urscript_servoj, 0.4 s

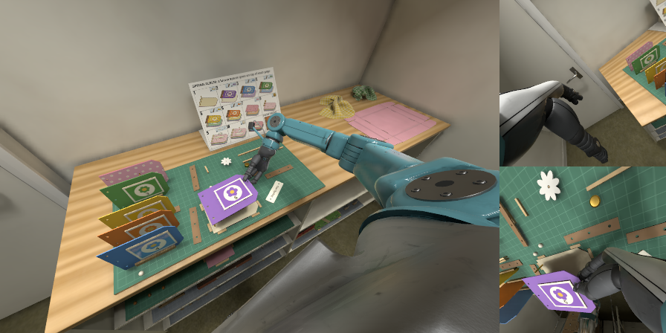R joints 46 51 -46 69 108 -92 81, 438 -269 91, -28 95 -11, -2 -12 -99, 0, tips 16 42 124, 22 52 125, 4 53 125. L joints 0 88 51 121 93 -98 30, 361 417 413, 0 0 -100, -100 0 0, 96, tips 15 12 123, 21 -106 124, 4 -106 125. Torso joints 337. Base. Head -37 47. Camera 122 -48 572, 54 -41 -73, -60 -80 0
servoj([0.8103, 0.8870, -0.8021, 1.2036, 1.8843, -1.6008, 1.4088]) # right
rq_move(255) # right
set_thumb([0.016, 0.042, 0.124]) # right
set_index([0.022, 0.052, 0.125]) # right
set_middle([0.004, 0.053, 0.125]) # right
servoj([0.0004, 1.5313, 0.8865, 2.1110, 1.6175, -1.7034, 0.5150]) # left
rq_move(0) # left
set_thumb([0.015, 0.012, 0.123]) # left
set_index([0.021, -0.106, 0.124]) # left
set_middle([0.004, -0.106, 0.125]) # left
set_torso([0.337])
set_base([0.000, 0.000, 0.0000])
set_head([-0.6441, 0.8213])

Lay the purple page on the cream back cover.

servoj([0.7925, 0.8976, -0.8054, 1.2328, 1.8540, -1.5521, 1.4311]) # right
set_thumb([0.021, 0.074, 0.107]) # right
set_index([0.019, 0.029, 0.113]) # right
set_middle([0.005, 0.042, 0.119]) # right
